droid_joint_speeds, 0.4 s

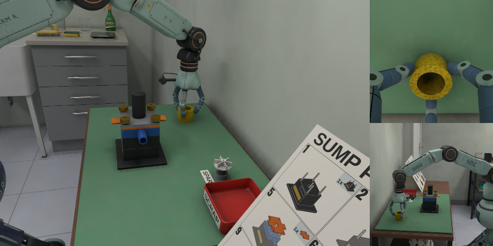R joints -21 51 59 -3 61 -38, 586 233 49, 0 1 -100, 50 87 0, 52, tips 0 -34 146, 29 16 147, -30 17 146. Torso joints 235. Base. Camera 331 -611 435, 26 86 -45, 96 -26 6

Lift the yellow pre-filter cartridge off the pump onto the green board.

[0.00, 0.00, 0.01, 0.00, 0.00, 0.00, 0.48, 0.000, -0.026, 0.001, 0.026, 0.016, 0.001, -0.021, 0.013, 0.001, 0.000, 0.000, 0.000, 0.000]
